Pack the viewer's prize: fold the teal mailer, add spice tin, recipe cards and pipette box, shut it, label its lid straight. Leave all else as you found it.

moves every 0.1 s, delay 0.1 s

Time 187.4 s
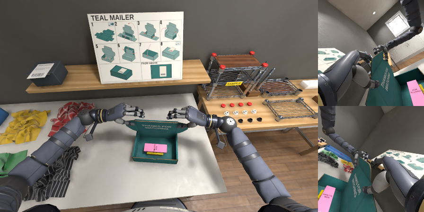C551 R520630329423561518440421512069t515505625i524590626m506589625r490540566l478539560e597627245 L476630332579561509439579495071t515496624i524410625m506410625r490460566l479461559e392614257 E500550

R498501496509485494500t500502500i500499500m500498500r499500500 L500502495510516505500t500494500i500503500r500500499e504493521
R499503493509485493500t500507500i500496500m500496499r500500498l500500498 L500503493510516506500t500497500m500502500
R499504490509485491500t500500499i500501500m500499500r500500499l500499500 L500504490510515508500t500495500i500504500m500502499
R499504489509485490500t500505500i500497500m500497500l500500499 L500504489510515508500t500499500i500501500m500500499
R499504488508485490500t500510500i500493500m500494500r500501498l500501498 L500504489509514509500t499495500i500503500m500502500
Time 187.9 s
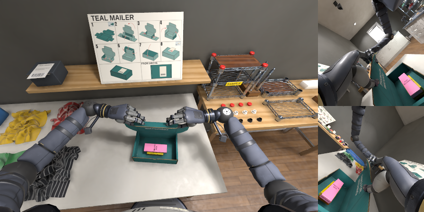C551 R519632326427568509432428485062t516510625i524588626m506585625r490540565l479539559e598624256 L477632328574568500434572524064t516492624i524413625m506413625r490460566l479461559e395611267 E500550

R498505489508486489500t500513499i500491500m500492499r500500497l501500497 L501505489509513510500t499490500i500506500m500504500r500500497l500500498
R497506490507489487500t499512499i500491500m500493499r500500497l501501497 L502506489509512513500t499487499i500507500m500506500
R497507491507491484500t499505499m500497499r500500498 L502506490509510515500t499489499i500508500m500506499r500500497l501500497
R498507491507491483500t499499500i500495499m500501500r500501500l500501500e508488515 L502507491509508515500t499496500m500505500r500500497
R497508491507492484500t498493501i500498500m500503501r500500502l500500502 L502507491509508515500t499501500
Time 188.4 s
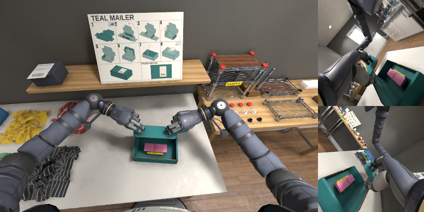C551 R519635319445584504423452457041t517523624i523582626m506577624r490541562l479540555e600620264 L476636322555584498429548551044t516478623i523418625m506420624r490460563l479461557e394607272 E500550

R497508492507494484500t498490501i501500500m500503501r500500504l500500503 L502507491509506515500t499505500i500502500m500500501r500500499
R497508492508497483500i501499501m500501501r500499503l500500502 L502508492510503515500t499506500r500500502l500500502
R497509493509499483500t498492500i501499500r500500502l500500502 L502509492511501515500t499507500i501500500r500499504
R497508494509501485500i500499500l500499501 L502509493511499514500t499506501e494491502
R498505497506501491500t498496500 L502506497507499509500m500499500r500500502l500500502
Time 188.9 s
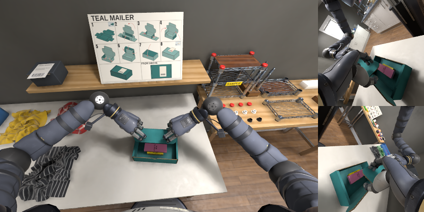C551 R518640315472595515417484447051t516514624i524580626m506581625r490540565l479540559e603615270 L476640318530595511424517562048t515484624i524421625m506420625r490460564l479461557e392603275 E500550

Lr500500502
R500501501t499500500
R500501501500500500500t500501500m501499500 L500501501500500500500m501500501l500500501
hold
Rt500501500
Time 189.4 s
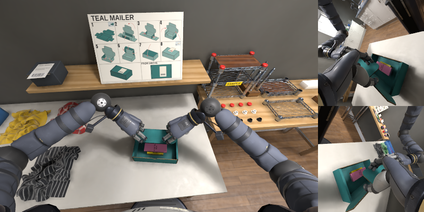C551 R518641315477596519416490447053t515512625i524580626m506580625r490540566l479539559e603615270 L477641317525596516423510562051t515486625i524421625m506419625r490460566l479461559e391601275 E500550

Rt500501500 Lm500501501
R500499500t500503500i500498500m500497500 L500499500t500499500m500501500
R504492498t500505500i500497500m499498500 L496492498t500495499i500502500m499503499r500500499l500500499
R510484496t501509499i499495499m499495499r500500497l500500498 L490484497t501490499i499505500m499505499r500500497l500500497
R518482494503498501500t501514498i499493499m499493499l501500497 L482481496503502498500t501486498i499507499m500507498l501500497
R524484493506496503500t501509498 L476483496505504496500t500491499m500505499r500500497l501499497
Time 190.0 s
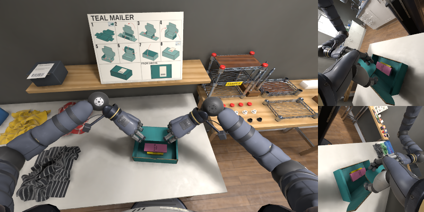C551 R520637314477596519416490447045t515517624i524577625m506578625r490540565l479539559e605613269 L475637316525596516423510562045t515482624i524423625m506421625r490459565l479461559e389599274 E500550

R529486493508495505500t500509498i500494499m500493499r500500497l501501497 L471486496507505494500t500491498i500506499m500506499r500500497l501499497
R530488496509494506500t500503500i500496500 L470488500509506493500t500497500i500503500m500503500
R525493512509494507500t500504500i500496500m500496500r500500497l500500498 L477492515509506493500t499506501i501499501m500500501r500500504l500501504
R518497529509494507500t499493502i501503501m500502501r499500505l500499505 L486497531509506493500t499504501i500498501r499500504
R512500541509494506500i501503501m500502502r500500503l500499503 L493500543508506493500t499506502i500499501m500500502r499500504l500500503
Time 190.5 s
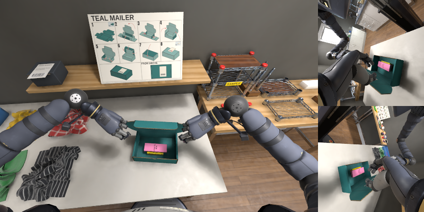C550 R534630314467589530422491439024t516529623i523568625m506569624r491540560l479540555e617607262 L461630318537589526430508571028t516472623i523430625m506428624r491460562l479461556e379593266 E500550

R508501543508495505500 L497502544507505494500m500501501l500500501
R504501527505497503500r500500502l500500502 L499501528504503497500
R501500508
L500499498501500500500
hold
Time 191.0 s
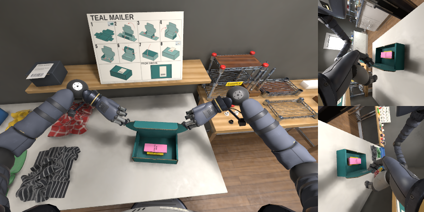C551 R537630329457583536427492432034t515522624i524571626m506571626r490540565l479539559e613608265 L459630333546583531436507576034t514478625i523429625m506428626r490460566l479461559e385596272 E500550

hold
R500501502
L500500501
L500499500
L500499500
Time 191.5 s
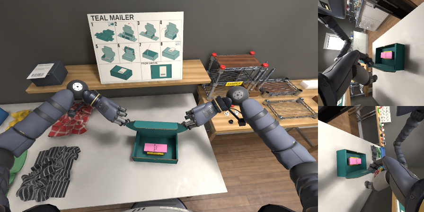C551 R537630329458583537427492432034t515522624i524571626m506571626r490540566l479539560e613608266 L460630333546583532436507576034t514478625i523429625m506428626r490460566l479461559e385596272 E500550

hold
hold
hold
R498513500t500501500i500499500m500499500 L501513501t501499500i500501500m500501500
R497525500500501500500t500503500i500497500m500497500 L503525501t501497500i500503500m500503500
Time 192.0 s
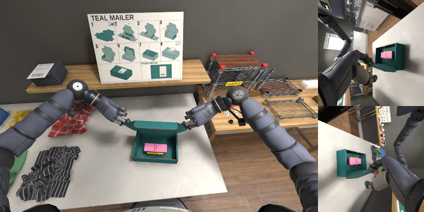C551 R537630329458583537427492432034t515522624i524571626m506571626r490540566l479539560e613608266 L459630334546583532436507576034t514478625i523429625m506428626r490460566l479461559e386596272 E500550

R497528500499502500500t501505499m500497499l500500499 L503528501500499500500t501494499m500503500r500500499
R498522501500503501500t500503500i500496500m500496500l500501500 L502522501i500503500m500503500r501500500e503505498
R498513499500503501500t500504499m500497499 L501513499499498499500t500494499i500503499m500503499e500502498
R499504497499503501500t501511498i499494498m500494498r500500497l500500498 L501504498499497499500t500489498i500506499m500506498r500500498l500499498
R500500497499504501500t500503501i500496500m500496500r499500500l500499500 L500501496499496499500t499497500i500505500m500505500r499500500l500500501
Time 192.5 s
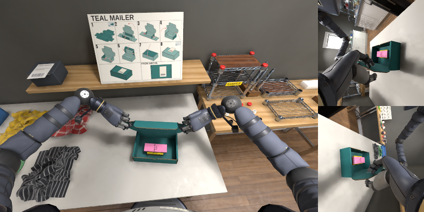C551 R535641329458583538424491435025t515526624i524567626m506567625r490540566l479539560e611612263 L461641334546583532434508575025t516472624i523432625m506432625r491460566l479461559e388600271 E500550

R500499497499504502500t500496501i500496500m500497501r500500501 L500500497499496499500t500499501m500501501l500500501
R499500497499503502500m500502501 L500500497499496498500t500505501i500503501m500498501r500500501
R499501497499503501500i500495500 L500500497499497498500t501497499i500501499m500502499
R499500498500504501500 L500500497499497499500t502487496i499505498m500507497r500500497l501500498
R500500498500504502500i500495500 L500500498499496499500t502482494i499507497m500510496r500500497
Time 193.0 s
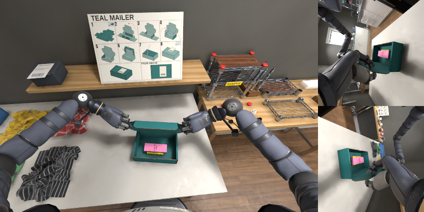C551 R535641328459582538421488440023t515525624i524561625m506565625r490540566l478538560e612612260 L461641333546582533430511570018t515470624i523439625m506434625r490460566l479461560e386600269 E500550

R500501497499504502500i500495500 L500500498499496499500t501490497i500504499m500508498r500500497l501499497
R500500497499503501500i500495500 L500500497499497499500t501491498i500503500m499510497r500500497l501500497
Ri500495500 L500500498500498499500t502490497i500502500m499511496
Rt501504500i500498500m500499500l501501500 Lt502486495i499503499m499512495r500500497l500500498
Rt501511498i499497498m500495498r500500498l501501499 Lt503484494i499504498m499513494r500500497l500500498
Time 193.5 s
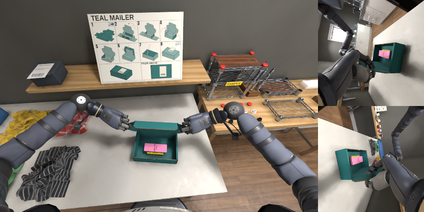C551 R535641327459582540418486445020t514525624i524554625m506566625r490540566l478538560e613613257 L461641332546582534426513566008t514463623i523444623m507436625r490460562l479461556e385600266 E500550

Rt502521494i498493496m500491496r500500497l501500497 Lt503482492i499504498m498514493l500500498
Rt503527490i497490495m500488495r500500497l501500497 Lt503482493m498515493r500499497l500499498
Rm500489495r500500497 Lt503482493i500505499m499517493l500499498
Rt503519493i498492497m499487495r500500497l500500497
Ri498491496r500500497 Lt503483493i499506498m499516493r500499499l500499499
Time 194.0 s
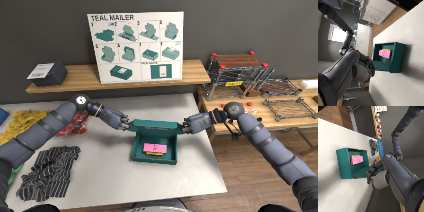C551 R535642327459582540418486445003t514537622i522548623m507561624r490540563l479539557e613613257 L461641332546582535426513566002t515459622i522448622m506438625r490459557l479460552e385600266 E500550

Rt504519493i498490496m499487495r500500497l500500498 L500500499t503481492i499507497m498516493
R500500500t505520492i498490496m499487495r500500497l500501498 Lr500499499l500499499
Rt505521492i498489496m499487495l500501498 L500500499
Lt504480492r499499499
Rt506523491i500488495r500501498l500501498
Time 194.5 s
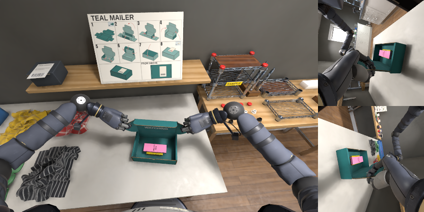C551 R535642327459582540418486445002t513536622i519547624m506558624r490540559l479540553e613613257 L461641331546582535426513566000t514460622i523450622m507440625r490458556l478459551e385600266 E500550

hold
R498500499500505502500 L501500498500495498500
R496500497501511505500t508523491i498491496r499502499l500501499 L503500495500488495500
R495500494502515506500 L505501492500484493500t504479491i498507497m499516492r500499500
R494500493502516507500 L506501491500482492500
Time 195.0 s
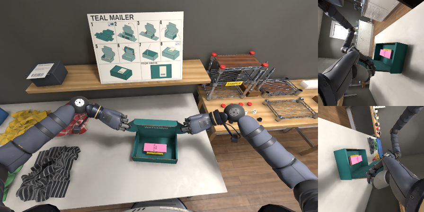C551 R534642326459581543415483451000t512536623i523544623m506557624r490541556l478541551e613614253 L461641331545580538422515560000t515460623i523449622m507441625r490458556l478459551e383600262 E500550

R493500494501516508500 L507501492499482491500
R492500495499516509500 L508501493497483491500
R490501495496516509500 L509501494495484491500
R489501494494515510500 L510501493494485491500
R488501493498512511500 L511501492497488489500t505480491i498509496m497513493e500505484
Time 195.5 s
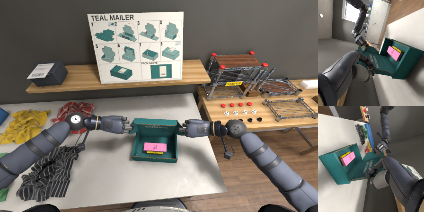C551 R531642324463576553407470477000t513537623i525544624m506556624r490542556l478542550e613617240 L465642327543576549410530532000t515459623i522449623m508443624r490457556l478459551e379602250 E500550

R487502493505507511500t508522491i494490495r500501500 L511502493503493488500
R487504492511502511500 L510504492509498488500
R489506491514500511500i494489494m499492496 L510506490513501488500t504481492i499512494m499511494
R492511487514498510500 L507510486514503489500
R494515481513495508500i494487493 L504515480512505491500i497515493m500510495
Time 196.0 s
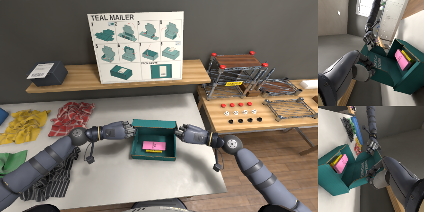C551 R525643320455562564413454484000t514537623i525546624m506556624r490543556l478542550e606622227 L470643323552562559415546526000t516458622i523446624m506445624r490457556l478459551e383609238 E500550

R495520479512493506500i495484491m500493496 L502521478511506492500
R497523480510493505500 L501525479510507493500
R498526481509494505500 L500527481509507495500t503483494i499517492
R497528482509494505500t508520492i494482491 L500527482509506495500
R498522486507495504500t505510497i497490496m500496498 L501522486507505496500e522514491
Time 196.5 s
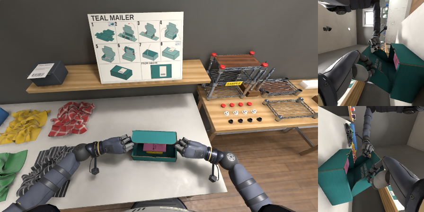C551 R523652311444543571420450467000t513538622i524549625m506555624r490543556l478542550e594627215 L471652314564543564424550542000t514458622i523445625m507444625r490457556l478459551e394619226 E500550

R499510492503496502500t501500500i499499499m500499500 L502513492e515510496
R499503496t501498500i499501500m500501500 Lt507481492
R500501498t502497500i499503500m500503500
R500501496500499500500t502500500i499499499m500501500 Lt509481492i491515491m498511494
R500502492t502499500i500500499m500502500
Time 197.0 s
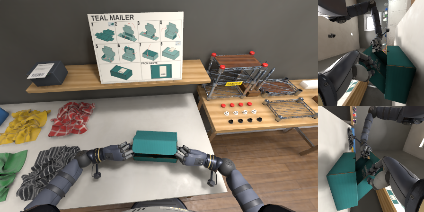C551 R523658307440537571423450460004t512535622i524552626m506557624r490543556l478542550e591628212 L471658310567536565427550548000t513459622i529448624m507444625r490457556l478459551e400623223 E500550

R501503486t503493501i500511500m500507501r500498503l500499503 Li492516491
R501505480t504491501i500514501r500497504 Lt511482493
R509504480t504491502r500498506l501498506
R522501484t502496501r500500504l501499503
R530496490498501500500t500502501r500500503 Lt513482493
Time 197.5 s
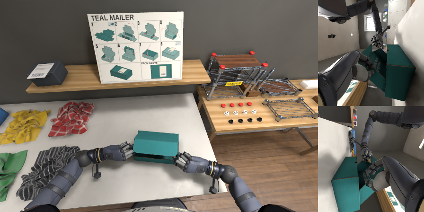C551 R525660299439537571423450460023t516526624i524563626m506564625r490540560l478540554e591626206 L471658310568536564428550548000t511458622i523447623m506443625r490457556l478459551e400623223 E500550

R527491494495504501500t499504500r500500502l500500502e516486488
R518486497492507501500t499504500r500500502l500500503
R509482500489510500500r500500502l500500502
R504479502486512500500r500500502l500500502 Lt514482492i497517491
R502478503485513501500
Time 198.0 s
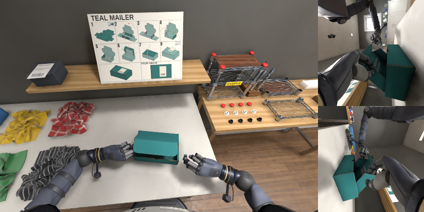C551 R536654296446545571420446473022t515528625i524565626m506565625r490541564l478540558e598619198 L471658310568536564428550548000t512458622i523447623m506443625r490457556l478459551e400623223 E500550

R502479503486513501500
R503479503486513501500
R503479503486513501500e529477502
R502480503485513501500e541471514
R502484503489510501500e537473518
